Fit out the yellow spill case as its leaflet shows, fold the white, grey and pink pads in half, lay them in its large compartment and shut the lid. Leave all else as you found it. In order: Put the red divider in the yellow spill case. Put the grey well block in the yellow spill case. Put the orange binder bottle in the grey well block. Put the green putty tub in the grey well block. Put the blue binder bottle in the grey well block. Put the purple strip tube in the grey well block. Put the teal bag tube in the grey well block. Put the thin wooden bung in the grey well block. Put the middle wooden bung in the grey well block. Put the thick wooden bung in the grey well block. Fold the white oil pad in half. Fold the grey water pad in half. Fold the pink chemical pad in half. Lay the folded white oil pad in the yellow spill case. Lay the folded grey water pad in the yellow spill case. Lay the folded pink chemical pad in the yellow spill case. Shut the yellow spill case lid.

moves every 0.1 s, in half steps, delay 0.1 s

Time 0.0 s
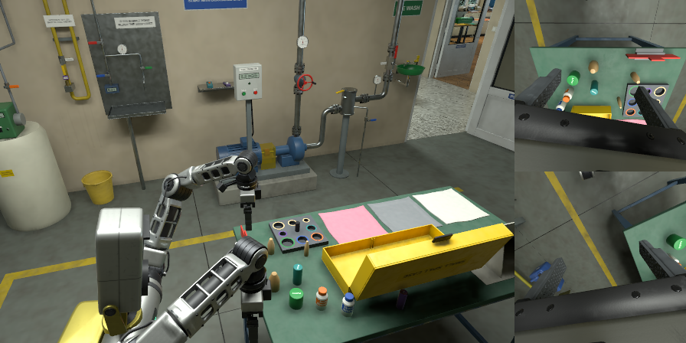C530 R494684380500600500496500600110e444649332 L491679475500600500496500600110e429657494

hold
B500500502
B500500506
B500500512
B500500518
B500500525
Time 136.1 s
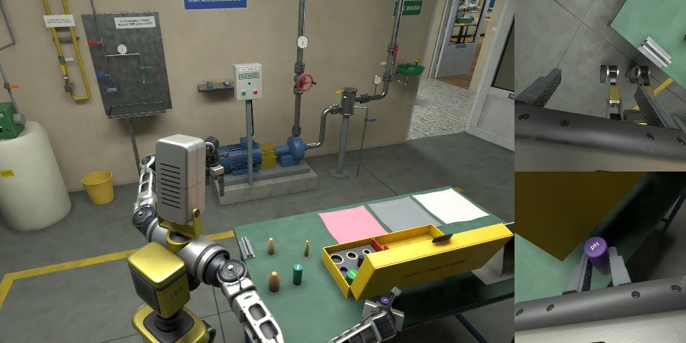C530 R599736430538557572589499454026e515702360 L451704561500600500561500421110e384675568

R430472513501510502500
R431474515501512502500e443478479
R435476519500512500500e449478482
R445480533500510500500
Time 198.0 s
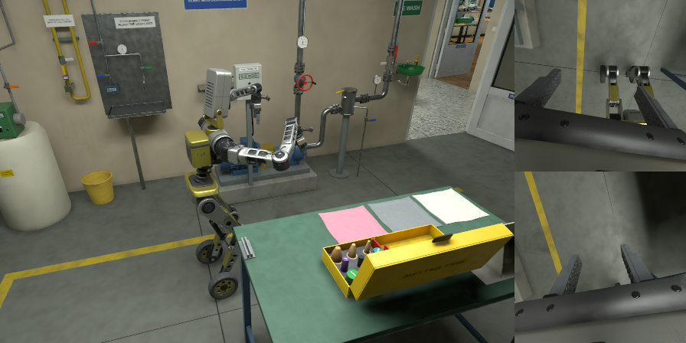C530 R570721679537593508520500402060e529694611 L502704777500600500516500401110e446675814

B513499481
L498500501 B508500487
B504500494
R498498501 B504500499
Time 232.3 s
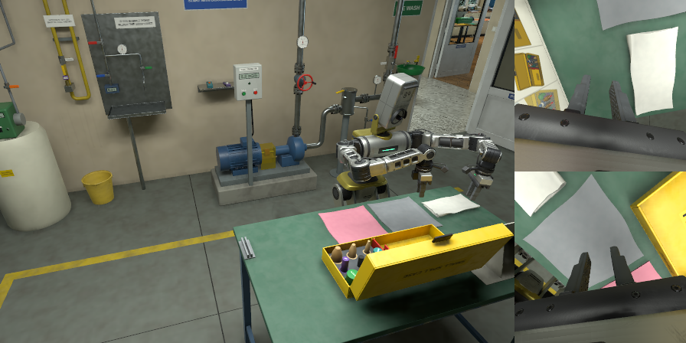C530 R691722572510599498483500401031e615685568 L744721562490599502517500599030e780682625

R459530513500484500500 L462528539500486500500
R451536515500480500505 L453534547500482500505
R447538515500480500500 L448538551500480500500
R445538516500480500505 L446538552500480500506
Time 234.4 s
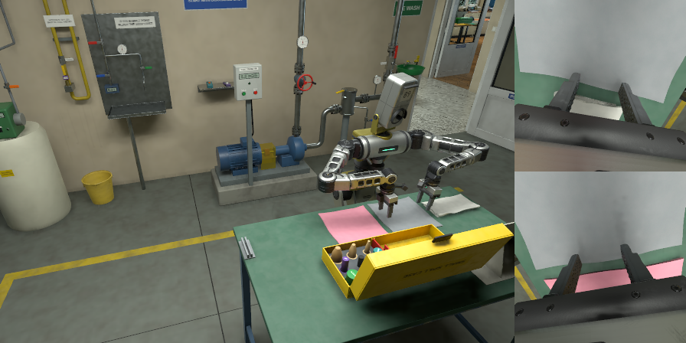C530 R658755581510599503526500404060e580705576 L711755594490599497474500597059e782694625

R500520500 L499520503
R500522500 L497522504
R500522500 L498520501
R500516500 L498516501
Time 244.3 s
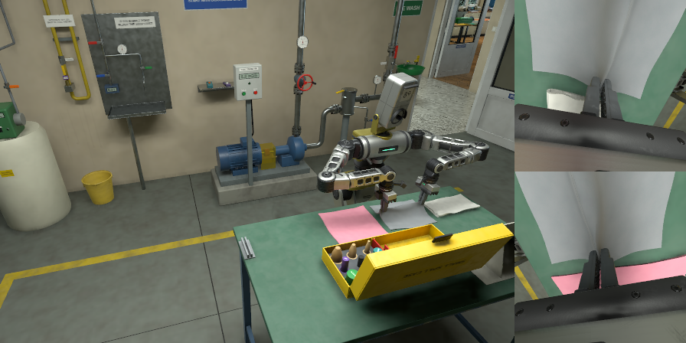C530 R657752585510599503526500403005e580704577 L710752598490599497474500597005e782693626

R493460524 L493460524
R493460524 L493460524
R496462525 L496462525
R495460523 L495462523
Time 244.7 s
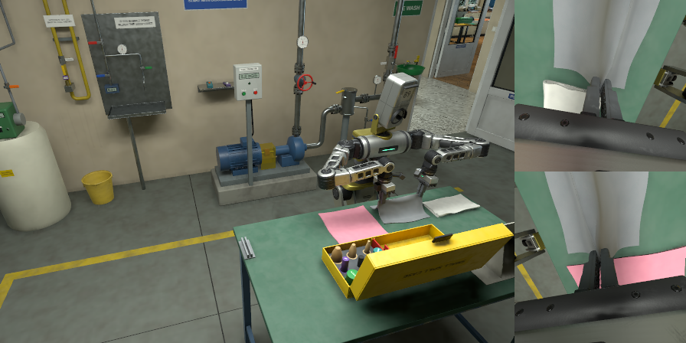C530 R656743590510599503526501403005e580700576 L708744604490599497474500597005e782689627

R493460524 L493460524
R494460522 L493458524
R494460522 L495460523
R495460521 L495462521e497470506
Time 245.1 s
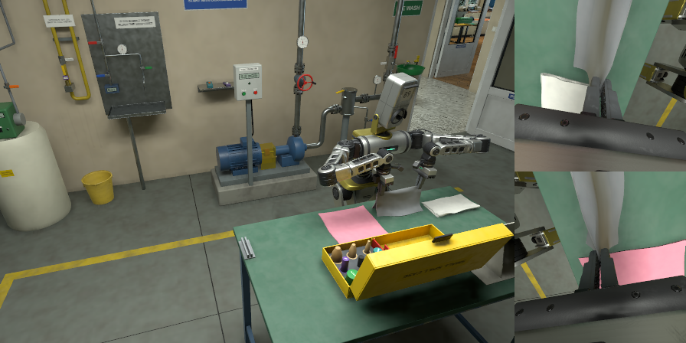C530 R654735595510599503526500403005e581696576 L707735609490599497474500597005e782684628

R496468518 L495468516
R498478513 L497478511
R498490505 L498490505
hold
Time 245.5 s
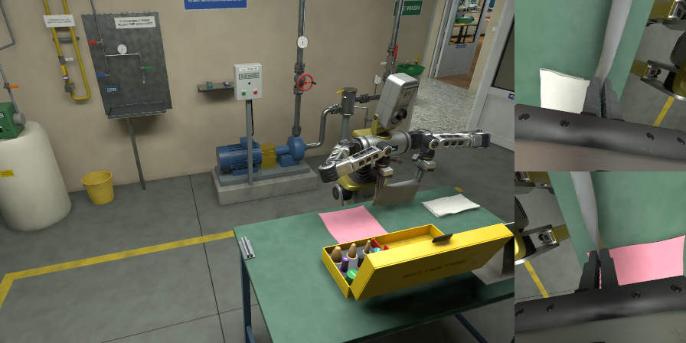C530 R653728599510599503526501403005e582692575 L706728612490599497474500597005e782679629

hold
hold
hold
L500500500
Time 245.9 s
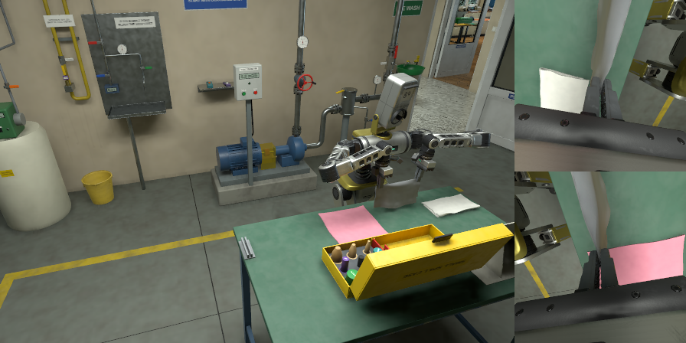C530 R653727599510599503526501403005e582691575 L706728613490599497474500597005e782679629

hold
hold
hold
hold
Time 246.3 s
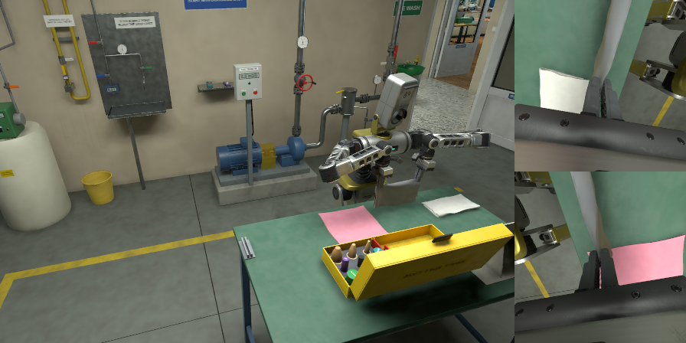C530 R653728599510599503526501403005e582691575 L706728613490599497474500597005e782679629

hold
hold
hold
hold
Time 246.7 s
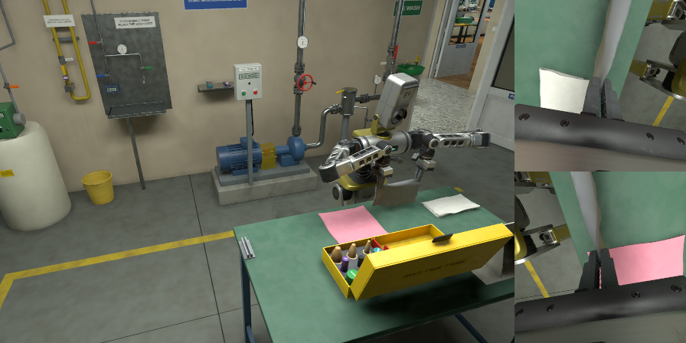C530 R653728599510599503526501403005e582691575 L706728613490599497474500597005e782679629

hold
hold
hold
hold
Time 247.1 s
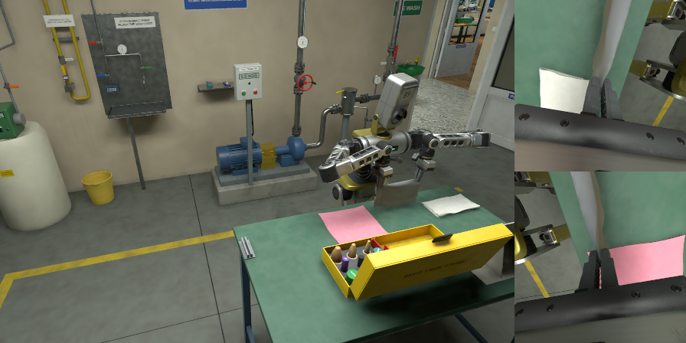C530 R653728599510599503526501403005e582691575 L706728613490599497474500597005e782679629

hold
R501506497 L501506497
R503514494502500499500 L502514495502500499500
R503520489503500501500 L503522489504500500500
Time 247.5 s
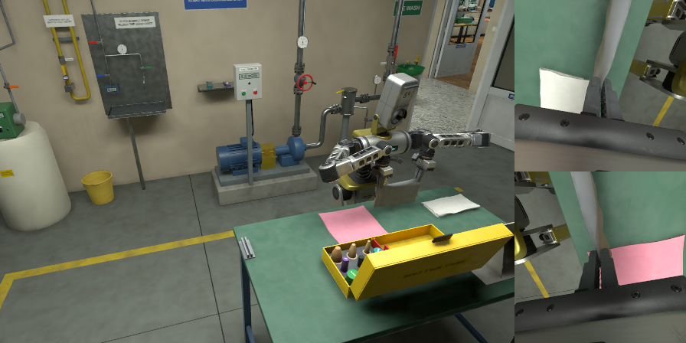C530 R653728599510599503526501403005e582692575 L706728612490599497474500597005e782679628

R503524485503500501500 L502524487505500502500
R503526485505500502500e495510503 L503524485505500502500
R505526484508500502500 L505524484508500502500
R506522481508500502500 L506524481510500501500
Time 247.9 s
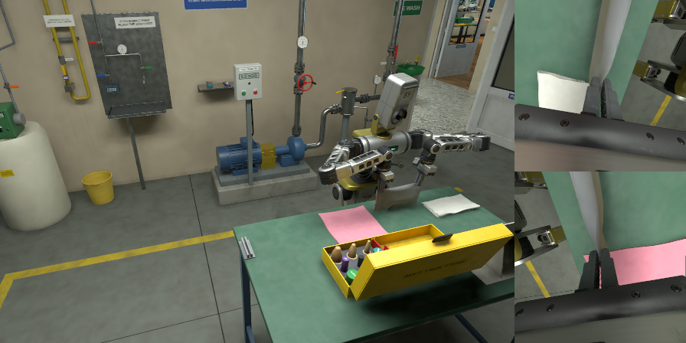C530 R654733596509599506526504404005e581695576 L706733610489599501474496597005e782683627

R505522479510500501500 L506522478508498502500
R505520479510500501500 L505520479508500502500
R505520479510500501500 L505520479511500503500
R505520479511500503500 L506520481511500503500
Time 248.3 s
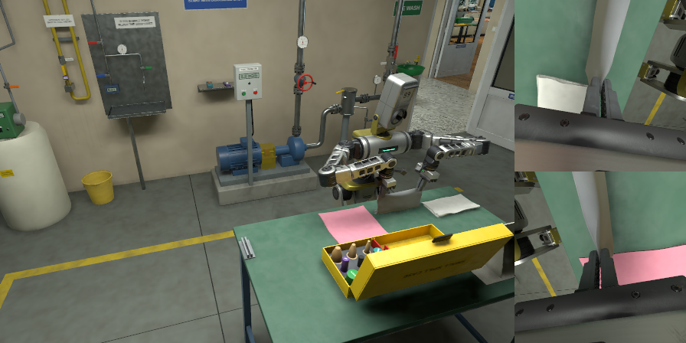C530 R655738592508599513526511404005e581698576 L707738605487599507474490596005e782687627

R505520479511500503500 L506520481511500503500
R506520481508500502500 L506520481510500501500
R506522481508500502500 L505520479510500501500
R506522481511500503500 L505520479511500503500
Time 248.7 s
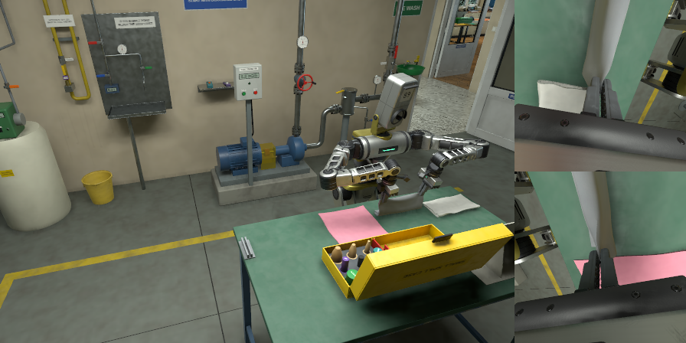C530 R656742587506598520526518405005e582701575 L709742601485598515474481595005e781691625

R505520479511500503500 L505520479511500503500
R505520479511500503500 L506522481511500503500
R505520479510500501500 L506522481508500502500
R506522481510500501500 L506520481508500502500
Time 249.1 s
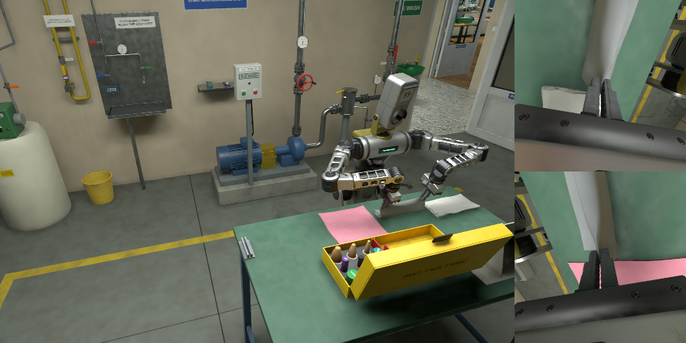C530 R658746583503596528525526407005e585704574 L710747597483596523475473593005e780694623

R506522481511500503500 L506520481510500501500
R506520478511500503500 L505520479511500503500
R505520479510500501500 L505520479511500503500
R506520481508500502500 L505520479510500501500
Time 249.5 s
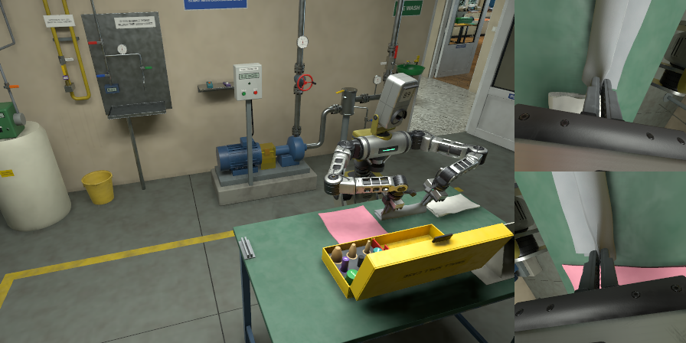C530 R659751579502594535525534409005e588706573 L711751593481594530475466591005e778697621

R506520481509500504500 L506520481510500501500
R506520478511500503500 L507520480509500504500
R506520478510500501500 L506520478509500504500
R505520479508500502500 L505520479510500501500
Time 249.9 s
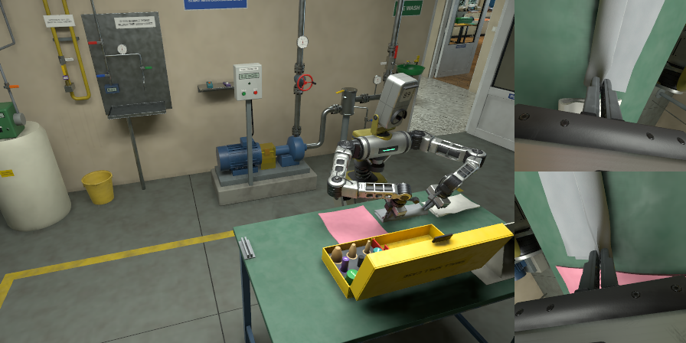C530 R660755574500591542524541412005e591709572 L712755588479591536476459588005e775700618

R505518479508500502500 L505518479507500501500
R504514482505500502500 L505514484505500502500
R503510489503500501500 L503510489
R502506495 L502506495
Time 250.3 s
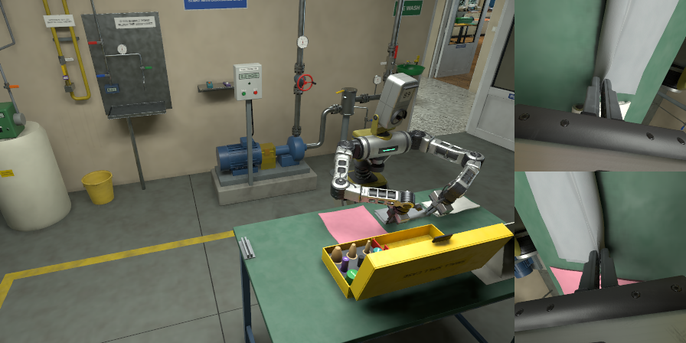C530 R661759570499588547523546414005e595711571 L713759584478588542477454586005e772703616

L501502497
hold
hold
R498498501501500502525 L500498500502500499525
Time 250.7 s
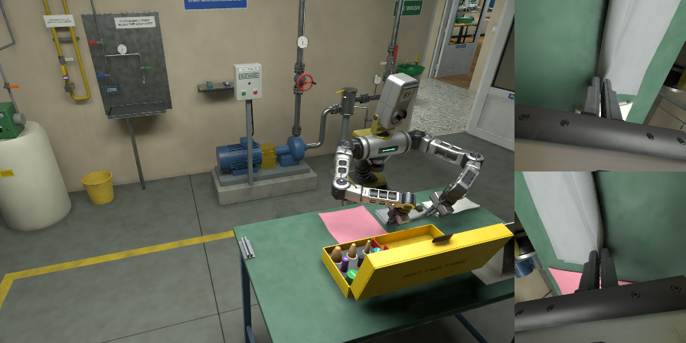C530 R662760569498588547523546415005e596711571 L714760583478588542477454586005e772703615

R498496501 L500496500
hold
R502496499499500498500 L499496498498500501500
R503492494495500498500 L501492493496500500500
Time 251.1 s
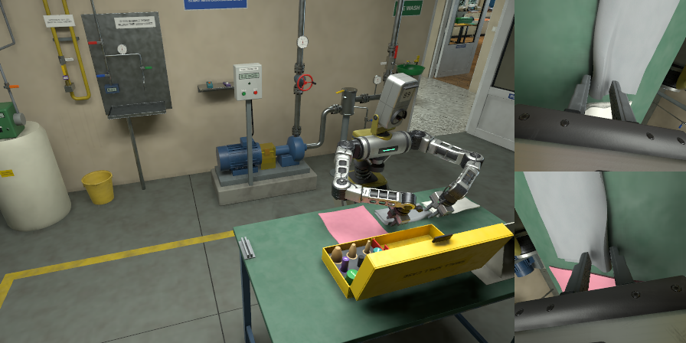C530 R661759569498588548523547415030e596711571 L714759583478588542477453585030e772703615

R502486487489500497500 L504486486489500497500e503482501
R503474485484500495500 L505474484482500496500e511472508
R503464485478500494500 L504462486477500495500
R502456492476500493500 L502456492476500493500
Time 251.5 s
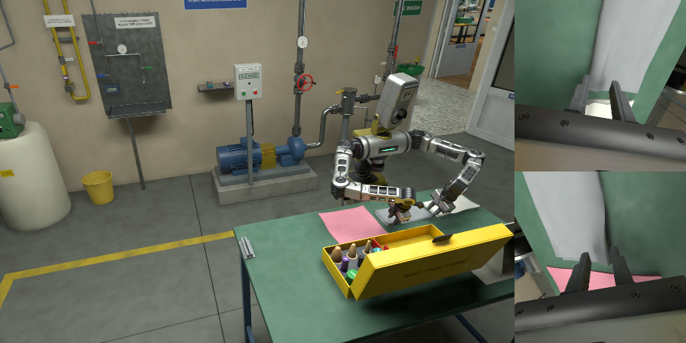C530 R662755567500592540524538411030e595708571 L714755581480592534476462589030e772700615

R501454497476500493500 L499454498477500495500
R499454503477500495500 L499454503477500495500
R498454505477500496500 L499454507478500494500
R497454511482500496500 L497454511482500496500
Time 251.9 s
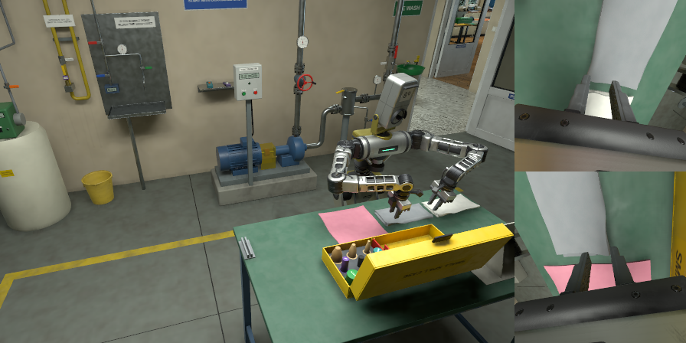C530 R662745566505597522526520405030e591703572 L714745580485597517475480595030e776693619

R496456514486500496500 L496456514486500496500
R496456514488500495500 L496456514488500495500
R497454515487500498500 L496456514489500497500
R495454516487500498500 L495454516487500498500
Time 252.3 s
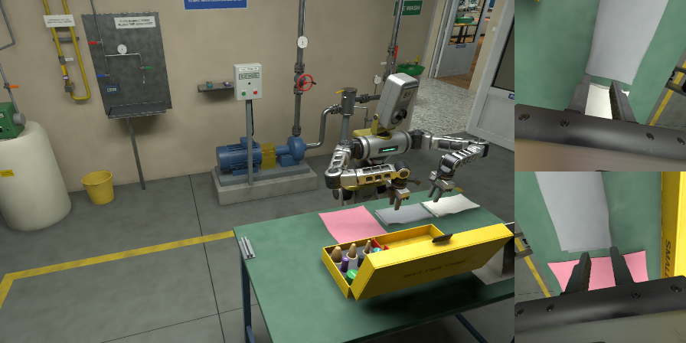C530 R661736569508599511526509404030e587698573 L713735583488599506474491596030e778687622

R497456515489500497500 L497456515487500498500
R497466511492500498500 L498466513492500498500
R498478508495500498500 L498478508495500498500
R497490504 L497488504
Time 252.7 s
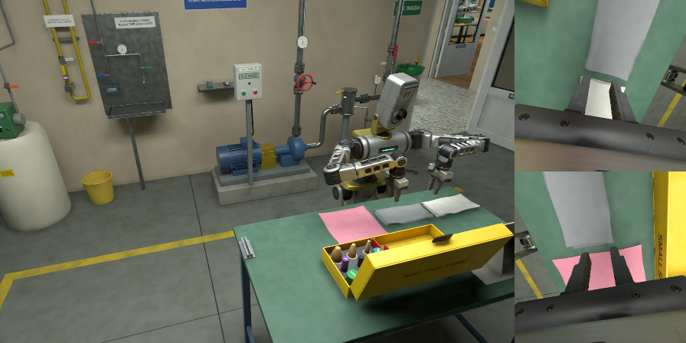C530 R661727572510599504526501403030e586694573 L713727586490599498474499597030e779683624

R499496503
L500500500
R502500499
hold
B500500492
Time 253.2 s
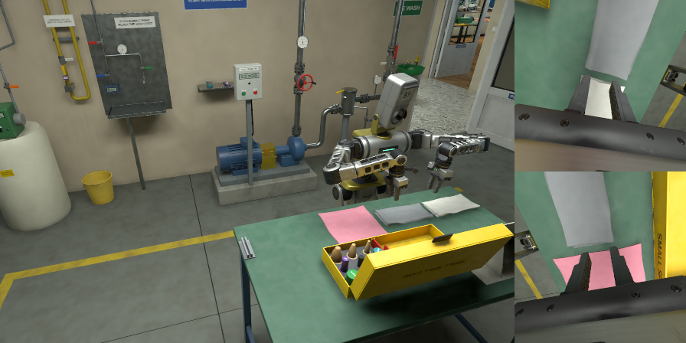C530 R661726572510599503526500403030e586693573 L713726586490599497474500597030e779682624

B500500478
B500500462
R497500499 L497500499 B500500449
B500500439
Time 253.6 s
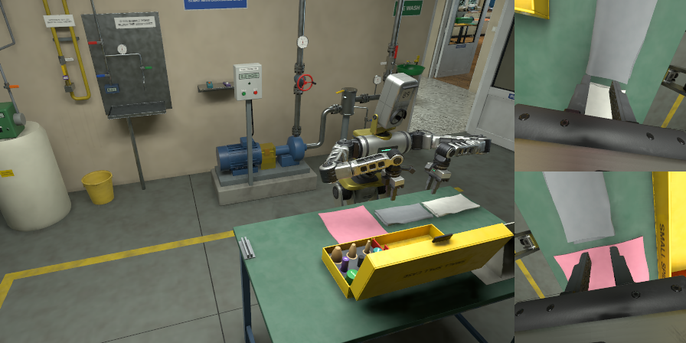C530 R655726573510599503520500402030e581693578 L708726584490599498480500598030e777682618

R498500501 B500500431
B500500428
R498500501500502500500 B500500428
B500500432
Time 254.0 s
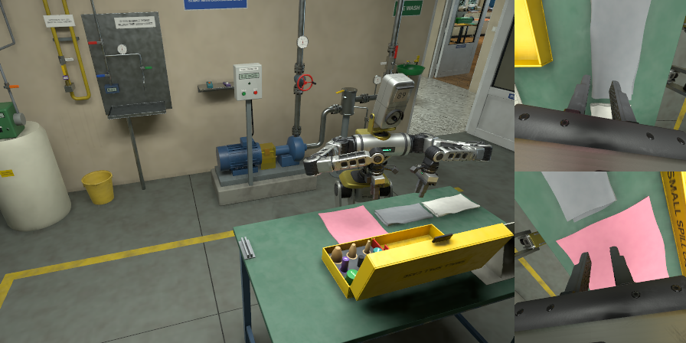C530 R636726577511599500501500400030e564693597 L690726577490599500499500600030e764682597

L500500500 B500500440
B500500451
R502500499 B500500465
B500500480
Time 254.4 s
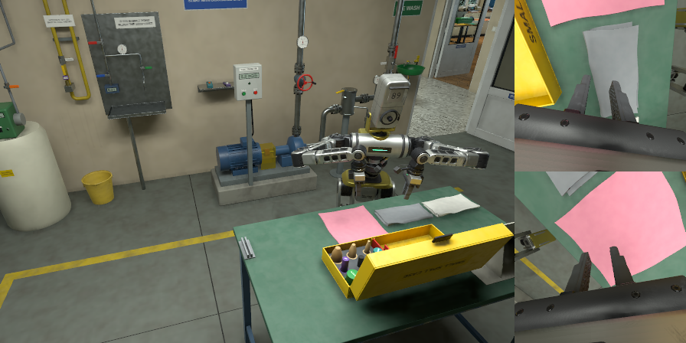C530 R620726584511599498482500402030e553693617 L673726574490599502517500598030e750682580

hold
R502500499500498500500 L503500501
hold
hold
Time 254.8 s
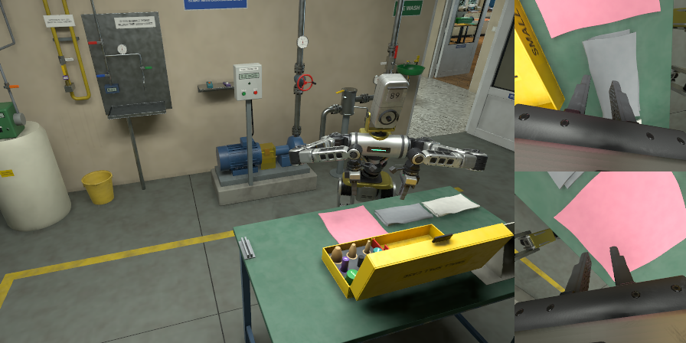C530 R617726585511599498479500402030e551693620 L670726574490599502521500598030e747682578

hold
R488508491500494500504 L487508501500494500504
R473518480500488500510 L473518501500488500510
R458528469500480500500 L458528502500480500500
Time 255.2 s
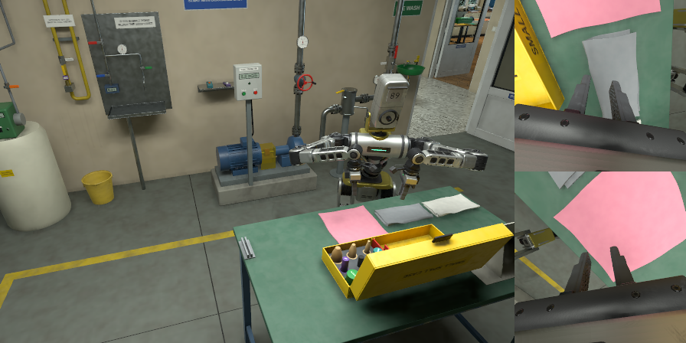C530 R617727585511599498481500402034e551694621 L669727574490599502519500598033e746682577

R449534462500476500506 L450534505500476500506
R445536457500474500500 L446536505500474500500
R443536458500474500507 L445536503500474500507
R445536457498474501500 L445536503498474501500
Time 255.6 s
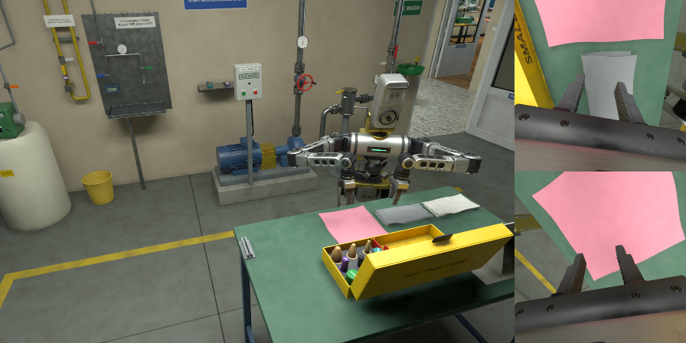C530 R607733577511599500497501400046e549698624 L659734575490599501503500600046e737684574

R445536457498474501506 L446536505498474501506
R447538458498474501500 L448538506500474500500
R450542463498476501500 L452542504500476500500
R464550472498482501500 L464550501499482503500
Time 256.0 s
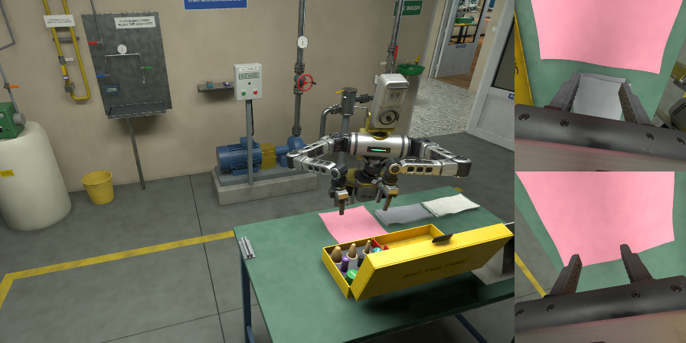C530 R595741568511599502516500401059e548701625 L648742576490600498483500599059e725686571

R476556481500490500500 L478556501499490503500
R488550491 L489550501
R496538497500498500500 L496538502500500500500
R500520500 L500520500
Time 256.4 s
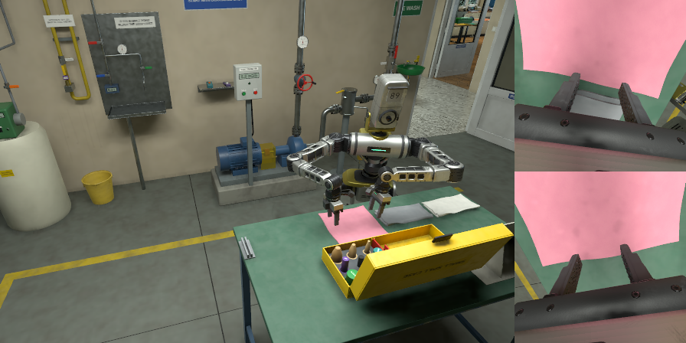C530 R589752563511599503525500403059e549705625 L642752576490599497475500597059e719691571

hold
R502500499
hold
hold
hold
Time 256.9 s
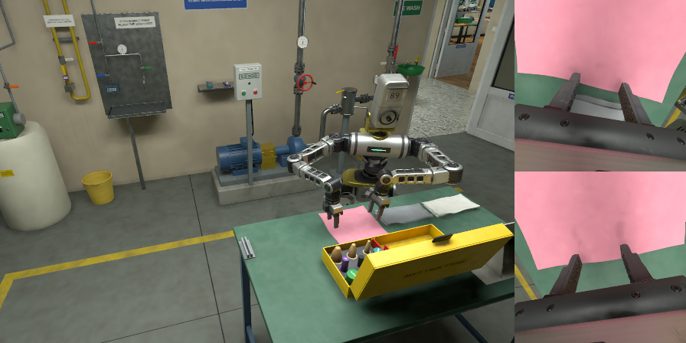C530 R589755563510599503526500403059e549706625 L642755576490599497475500597059e719693570

R500504500 L500504500
R499510498 L500510500
R499518498 L499518498
R499520498 L499520498
R498522496 L499522498
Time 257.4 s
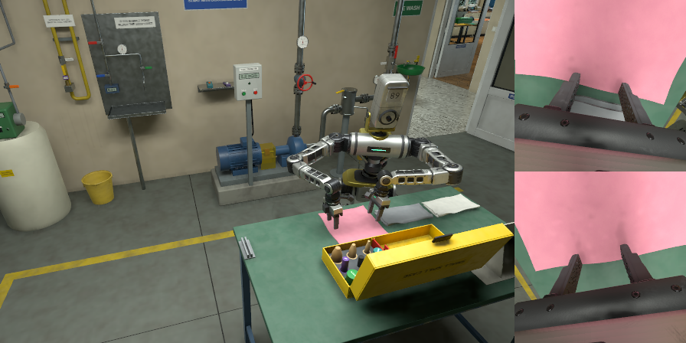C530 R589757563510599503526500403059e549707625 L642757576490599497475500597059e719694570

R500522496 L501522497
R500518496 L500518496
R499510498 L499512498
R500506500
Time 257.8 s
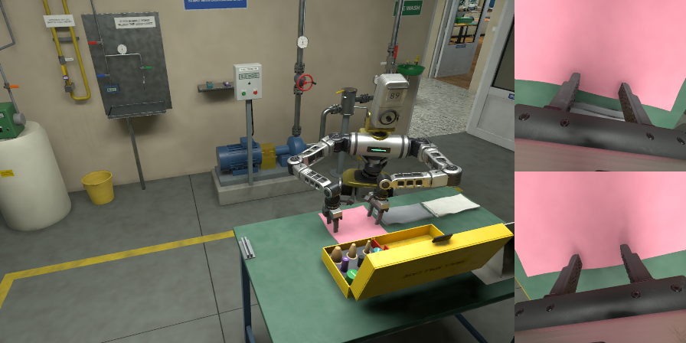C530 R589761562510599503526500403059e549709624 L642761575490599497475500597059e719696570

hold
R500500500
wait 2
R500502500 L500502500
R500504500 L500506500
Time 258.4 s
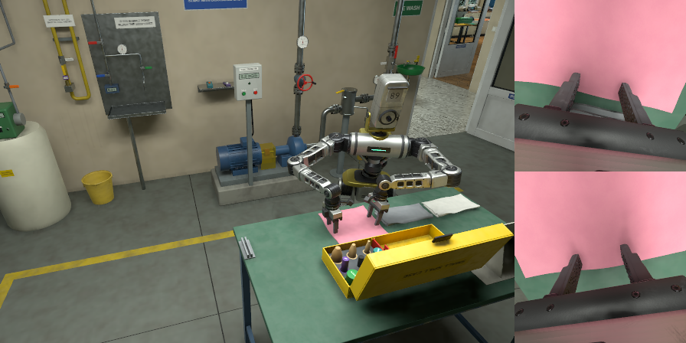C530 R589762562510599503526500403059e550709624 L642762575490599497475500597059e718697570

L500508500
R500504500500500500490 L500508500500500500490
R500504500500500500490 L500508500500500500490
R500504500500500500490
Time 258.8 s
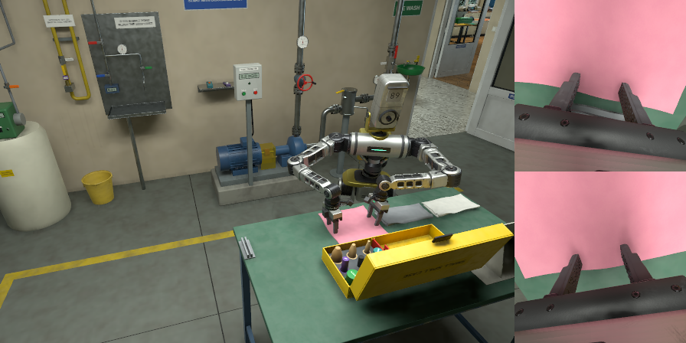C530 R589762562510599503526500403057e550709624 L642763575490599497475500597052e718697570

hold
R500504500500500500490 L499508498500500500490
R500504500500500500490 L499506498
hold
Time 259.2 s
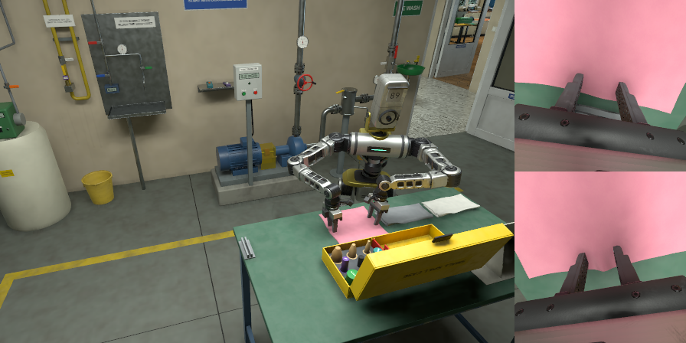C530 R589762562510599502526500403039e550709624 L642763575489599497475500597046e718697570

R500506500
R500504500500500500490 L502508499500500500490
hold
L502506499501500497497
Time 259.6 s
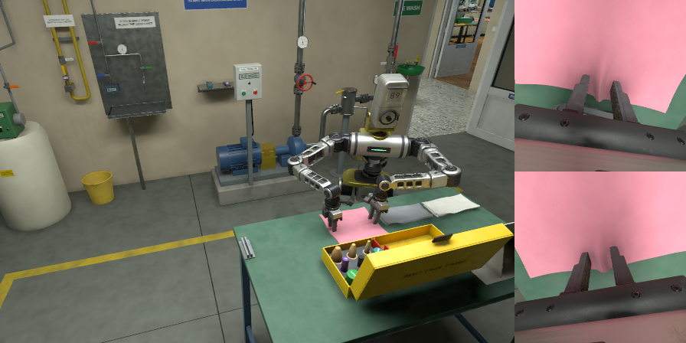C530 R589762562510599502526499403030e549709624 L641763575489599497475500597033e718697570

hold
R500506500502500499490 L502508499500500500490
hold
R498504501 L502508499500498500497
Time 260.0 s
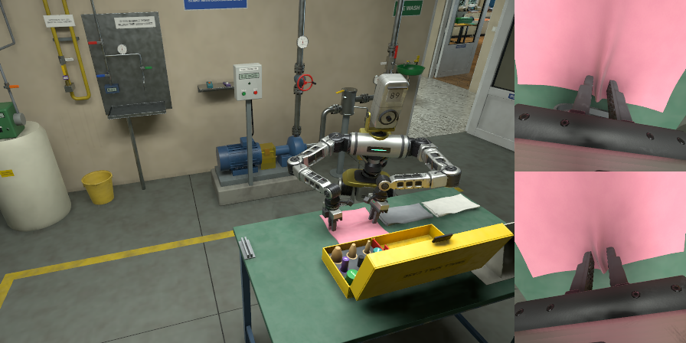C530 R589763562510599502526500403021e550709624 L641763575490599497475500597022e718697570

hold
R500506500501500502490 L502508499499500498490
hold
R500506500500500500494 L502506499502500499494
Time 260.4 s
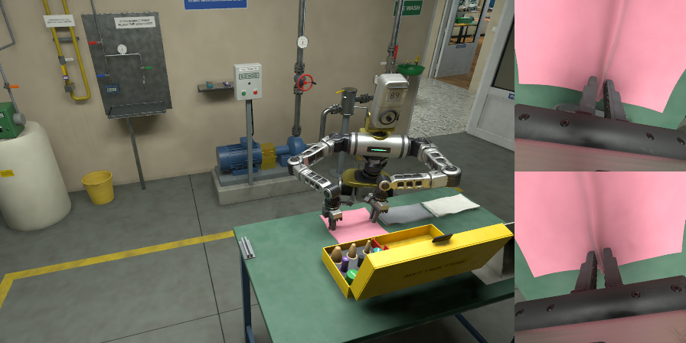C530 R589763562510599503526500403012e550709624 L641763575489599497474500597012e718697570

R500506500500500500494 L502508499502500499494
hold
hold
hold
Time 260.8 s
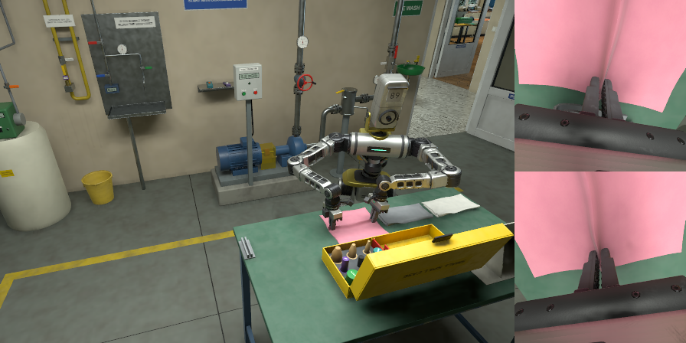C530 R589763562510599502526500403006e550709624 L642763575489599497475500597006e718697570

R500506500502500499490
hold
hold
R500506500500500500500
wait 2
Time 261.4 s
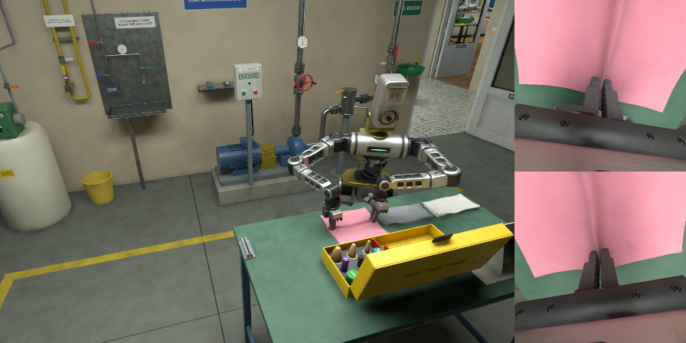C530 R589763562510599502526500403005e550709624 L642763575490599497475500597006e718697570

hold
hold
hold
R500508500
hold
R500506500
hold
hold
hold
hold
R500508500
hold
hold
R500506500
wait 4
R500508500
hold
hold
R500506500
hold
hold
hold
R500508500
hold
hold
R500506500
hold
hold
hold
R500508500
hold
hold
R500506500
hold
hold
hold
R500508500
hold
hold
R500506500
hold
hold
R500496500 L500498500
R500484500 L501486502
R497470504 L500472509500500500490
R497458511 L497460515
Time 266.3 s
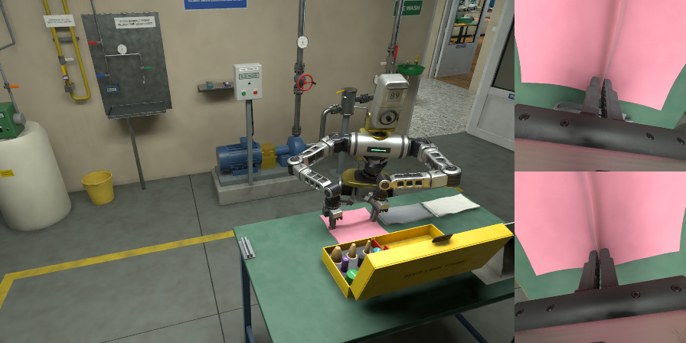C530 R589760562510599503526500403005e549709624 L642761575490599497475500597005e718696570

R494456519 L495458521
R492460523 L493458524499500498500
R492462527 L493460529
R492460527 L493462529
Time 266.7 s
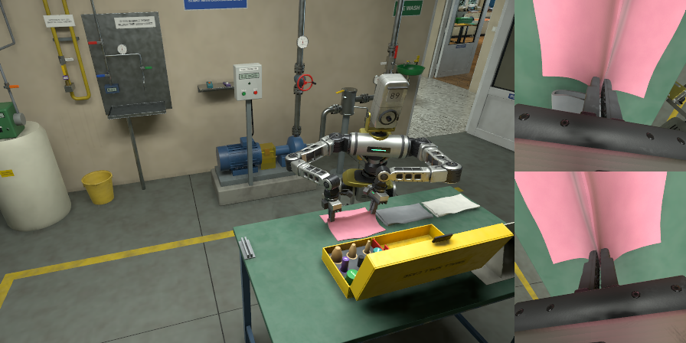C530 R588752566510599502526500403005e547705627 L640752580490599497475500597005e717692571

R492460527 L495462528
R494460526 L494460526
R492462527 L492460527
R492462527 L492462527
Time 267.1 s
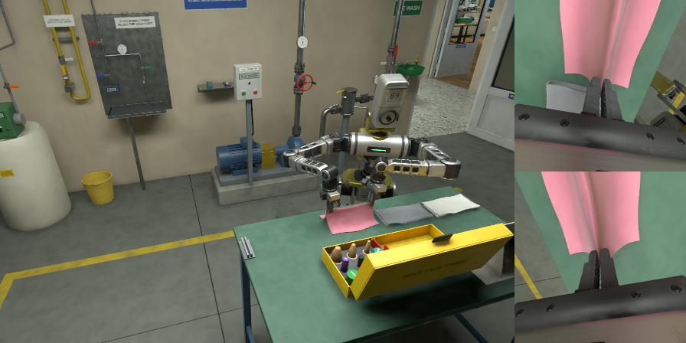C530 R586743572510599502526500403005e544702631 L639743586490599497475500597005e715687571

R494460526 L494462526
R494458526 L496460525
R495458523 L495458523
R494460522 L495460523
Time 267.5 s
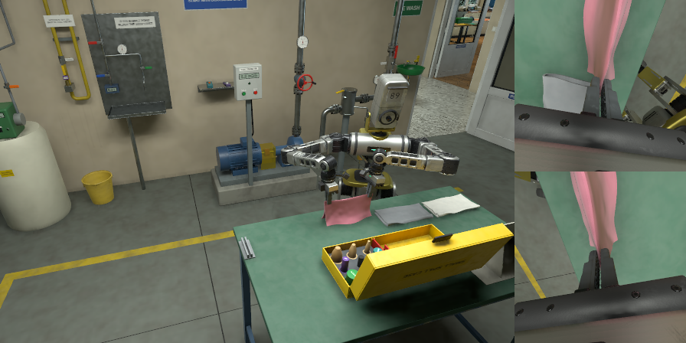C530 R585734578510599502526500403005e542699635 L637735592490599497475500597005e712682572

R495468516 L496468518
R497478511 L497478511
R498490505 L498488505
hold
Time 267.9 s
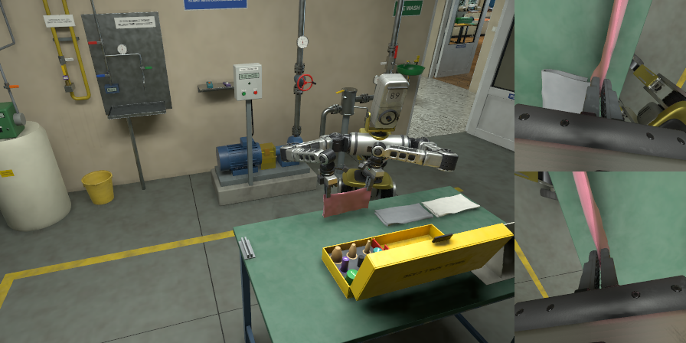C530 R584728581510599502526500403005e541697637 L636728595490599497475500597005e710678573

hold
R500500500
hold
hold
